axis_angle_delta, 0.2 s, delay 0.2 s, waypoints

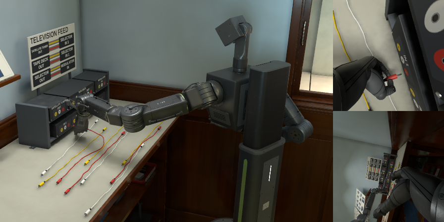R 245 -115 63, 2 86 50, 98 8 -18, 81, tips 13 -11 103, 18 89 104, 4 90 105, -10 90 102, -23 87 86. L 603 503 44, 77 -40 -50, 32 -44 84, 2, tips 15 -28 91, 16 -47 92, 5 -37 56, -8 -35 50, -18 -34 45. Base. Camera -1117 1527 892, 68 -64 -36, -67 -74 3

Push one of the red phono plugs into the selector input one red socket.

right position: 0.0 0.0 0.0; rotation: 0.67 -0.74 0.06 0.1; thumb: 0.0 0.0 0.0; index: 0.0 0.0 0.0; middle: -0.1 0.0 0.0; ring: 0.0 0.0 0.0; little: 0.0 0.1 0.0
left position: 0.5 0.4 0.2; rotation: 0.43 0.20 -0.88 0.5; gripper: 0.0; thumb: 0.0 -0.3 -0.1; index: 0.1 0.4 -0.2; middle: 0.0 0.0 0.0; ring: 0.0 0.0 0.0; little: 0.0 0.0 0.0
base: 0.0 0.0 0.0
